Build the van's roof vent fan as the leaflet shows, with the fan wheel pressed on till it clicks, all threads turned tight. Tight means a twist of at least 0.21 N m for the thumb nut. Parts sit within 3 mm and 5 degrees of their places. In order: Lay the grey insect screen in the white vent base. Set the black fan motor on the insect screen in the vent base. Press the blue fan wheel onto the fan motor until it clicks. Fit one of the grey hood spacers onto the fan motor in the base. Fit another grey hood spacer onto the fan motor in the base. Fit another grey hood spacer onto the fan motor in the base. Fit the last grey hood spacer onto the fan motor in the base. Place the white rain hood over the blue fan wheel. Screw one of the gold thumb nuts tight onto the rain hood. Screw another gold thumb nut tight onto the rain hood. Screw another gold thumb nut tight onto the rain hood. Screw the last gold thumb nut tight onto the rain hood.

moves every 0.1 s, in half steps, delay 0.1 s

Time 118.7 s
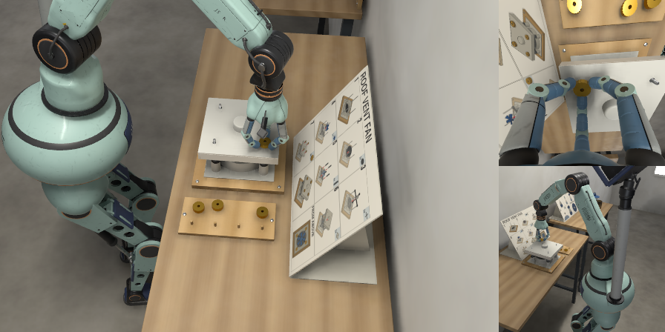C550 R513736465500600499422500563024t500481647i518510647m482511647e448625495

R500502500499614498500t500509495i487494494m511493494
R500500500499618498500t500511495i484493492m513491493
R500500500498616501500i485493493
R500500500498618501500
R502498499499618498500i486493493
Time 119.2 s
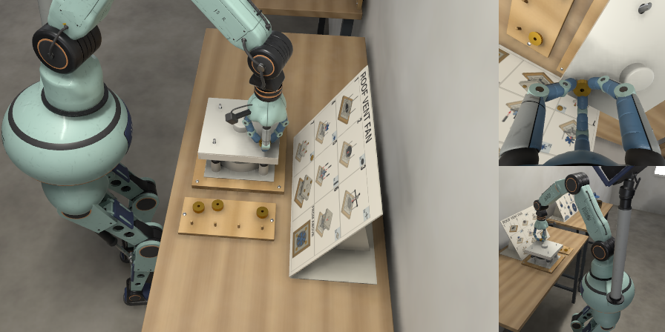C550 R513736465500600499512501599021t500482646i517509646m484510646e448625495

R502498499499618498500m511491494
R500500500497620499500
R500500500497616499500
R502498499499616498500
R501498497499620498500
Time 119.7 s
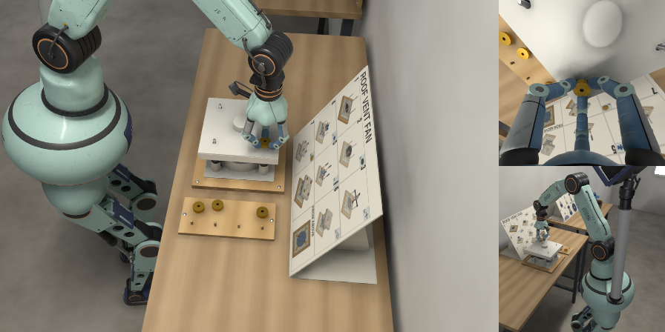C550 R513736465500600499594501533021t500482646i517509646m484510646e448625495

R501498497499620498500
R500500500499618498500
R499500498497618499500
R499498498497618499500
R500498500499618498500
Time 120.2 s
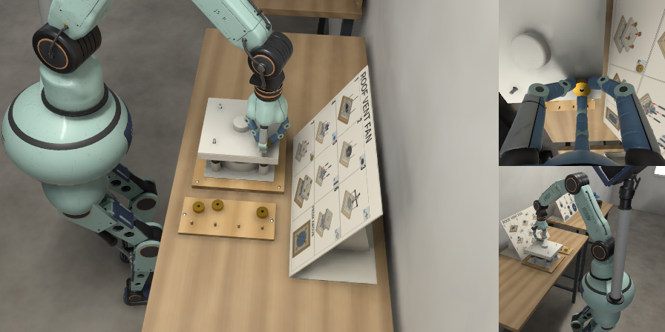C550 R513736465500600499570499429021t500482647i517509646m484510646e448625495

R499498498499620498500
R499498498497618499500
R500498500497616499500
R500498500499618498500
R499498498499618498500
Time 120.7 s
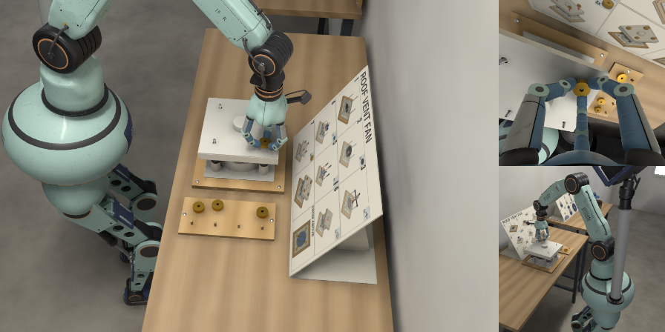C550 R513736465500600499466499406021t500482647i517509646m484510646e448625495

R500498500497618499500
R500498500498618501500t500511495i487495494
R500498500499618498500
R500498500499610498500
R500498500500568500500
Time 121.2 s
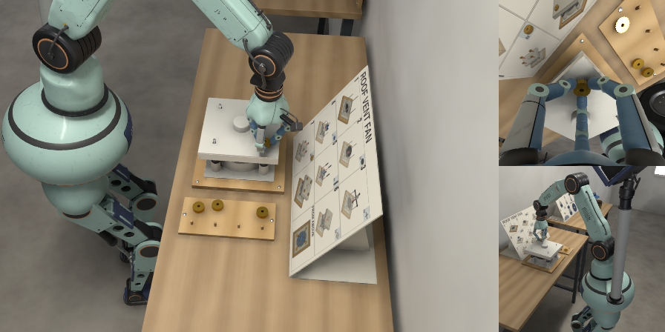C550 R513736465500600499401500489021t500482646i516510646m483510646e448625495

R500498500498524501500
Rt500509496i489494495m510493495
R500498500500500500500t500507497i491495496m508494496
hold
Rt500505498i493496497m506495497
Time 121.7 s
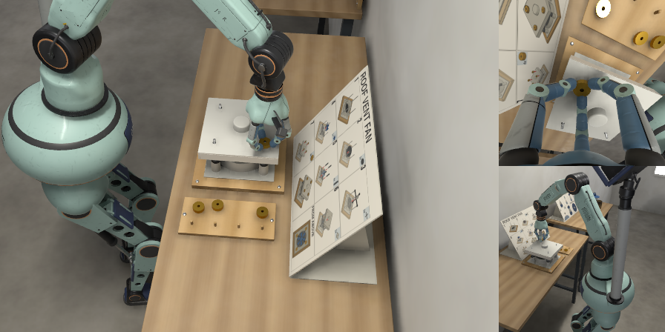C550 R513736465500600499402500520022t500482646i517510646m483510646e448625495

Rt500502499i498499499m502498499
Rt500499500i501501500m499500500
R500500500500498500500t500497500i503502500m498501500
R500500500500490500500t500496500i504502500m497502500
R500500500500450500500
R500500500501408502500t500497500i502501500
R500500500501388502500
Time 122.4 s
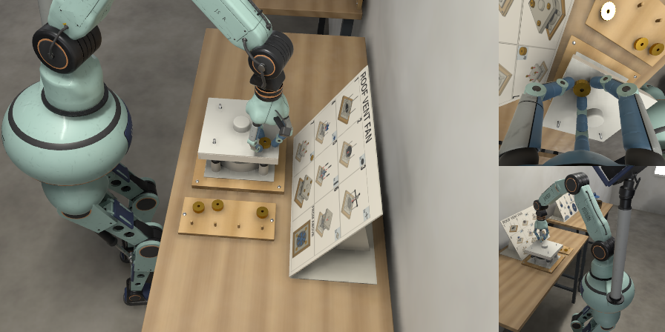C550 R513736465500600499400500503030t500478647i520512647m480512647e448625495

R500500500503384501500
R498500501503382501500
R500500500501382502500
R500500500501382502500
R500500500503384501500
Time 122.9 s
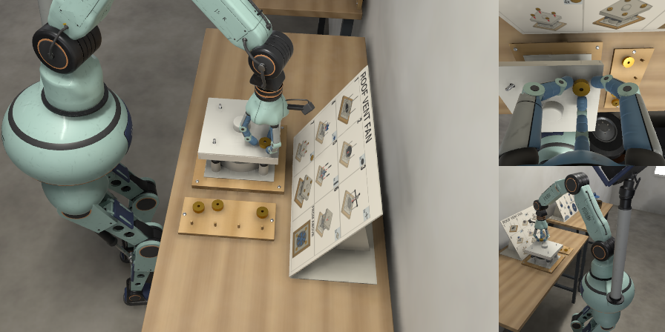C550 R513736465499600499452498412032t500476647i521513647m479512647e448625495

R500500500503384501500
R500500500503382501500
R500500500500382500500
R500500500500382500500
R500498500501382502500
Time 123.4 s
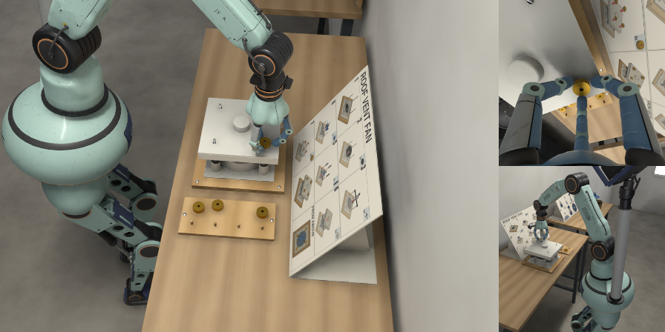C550 R513736465500600499558499419032t500476647i521513647m479512647e448625495

R500500500503380501500
R500500500503382501500
R500500500501382502500
R500500500500382500500
R500500500500382500500
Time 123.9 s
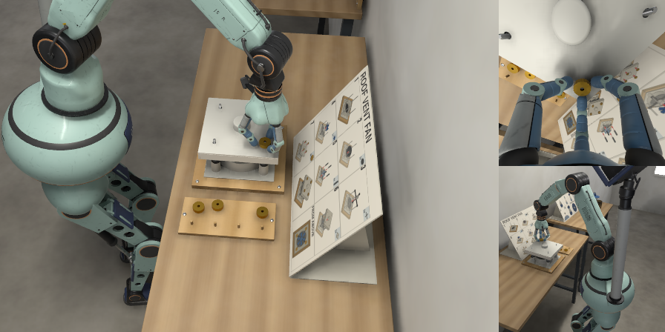C550 R513736465500600499599500517032t500476647i521513647m479512647e448624495

R500500500500382500500
R500500500501382502500
R500500500501382502500
R500500500502382499500
R500500500502382499500
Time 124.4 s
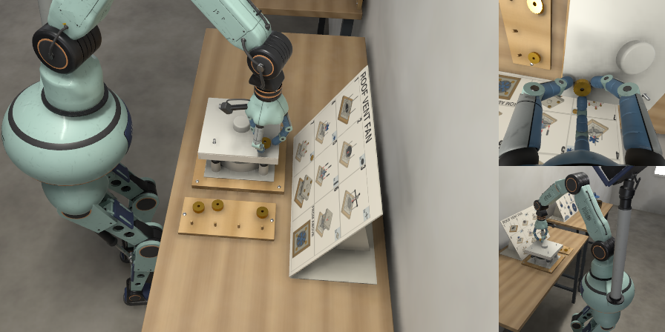C550 R513736465500600500527500596032t500476647i521513647m479512647e448624495

R500498500500382500500
R500500500500384500500
R500500500500392500500
R500500500500432500500
hold
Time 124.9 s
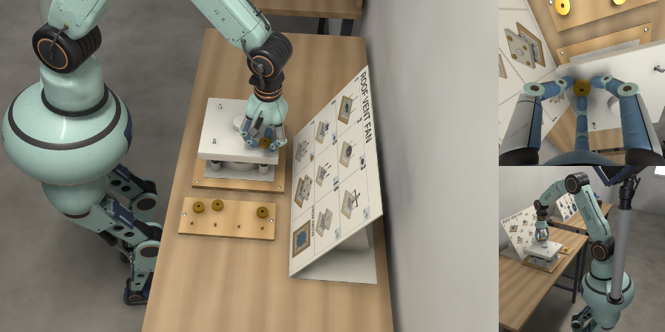C550 R513736465500600500427500568032t500476647i521513647m479512647e448625494

hold
R500500500500500500500
hold
Rt500505500i496497500m504497500
hold
Rt500505500i496497500m504497500
R500500500500502500500t500501500i495497500m505497500
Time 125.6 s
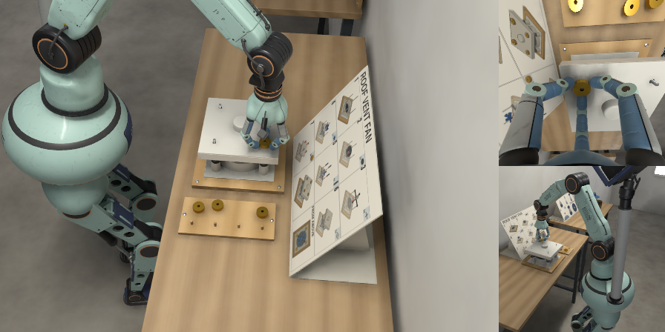C550 R513736465500600500420500560026t500479647i519511647m481511647e448625495

R500500500500510500500i495497500m501500500
R500500500500550500500t500504498i496498498m504498498
R500500500500592500500t500509496i492496495m509495495
R500502500500612500500t500512495i487495492m513491492
R500500500500618500500i485495492m514490492
